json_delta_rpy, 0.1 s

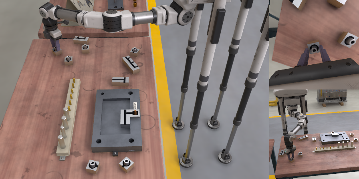R 906 -61 896, 0 0 -100, -62 79 0, 36. Base. Camera 562 1334 1895, -4 -71 -70, -100 7 -1

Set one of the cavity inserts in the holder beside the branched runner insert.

{"arm": {"grip": 0.00}}
